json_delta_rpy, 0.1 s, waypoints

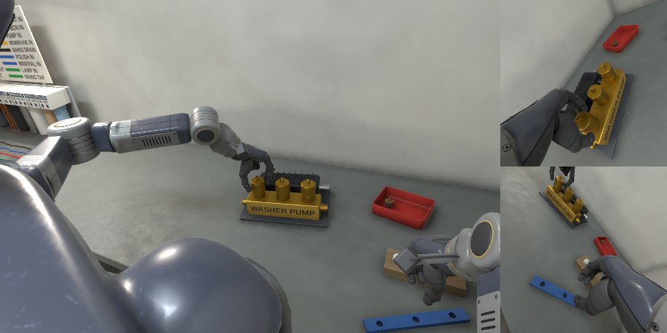R 447 -339 96, 0 0 -100, 84 54 0, 27, tips 15 26 124, 24 68 126, 6 68 125, -10 40 67, -21 39 60. L 595 90 103, 0 0 -100, -93 37 0, 42, tips 14 -18 124, 23 -75 125, 6 -75 125, -10 -40 62, -22 -40 56. Base. Camera -1 -333 594, 69 51 -51, 54 -84 -11

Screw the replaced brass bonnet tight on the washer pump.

{"right": {"position": {"x": 0.1, "y": -0.1, "z": 0.4}, "rotation": {"roll": -0.2, "pitch": -0.4, "yaw": 0.4}, "thumb": {"thumb_x": -0.3, "thumb_y": 0.2, "thumb_z": 0.4}, "index": {"index_x": 0.0, "index_y": -0.1, "index_z": 0.0}, "middle": {"middle_x": 0.0, "middle_y": -0.4, "middle_z": 0.2}, "ring": {"ring_x": 0.0, "ring_y": 0.1, "ring_z": 0.3}, "little": {"little_x": -0.2, "little_y": 0.0, "little_z": -0.5}}, "left": {"position": {"x": 0.8, "y": 0.0, "z": 0.1}, "rotation": {"roll": 0.0, "pitch": 0.1, "yaw": 45.5}, "thumb": {"thumb_x": 0.2, "thumb_y": 0.6, "thumb_z": 0.0}, "index": {"index_x": 0.0, "index_y": 0.7, "index_z": 0.0}, "middle": {"middle_x": 0.0, "middle_y": -0.1, "middle_z": 0.0}, "ring": {"ring_x": 0.0, "ring_y": 0.0, "ring_z": 2.6}, "little": {"little_x": 0.4, "little_y": 0.8, "little_z": 3.9}}, "base": {"forward": 0.0, "left": 0.2, "turn_left": 0.0}}
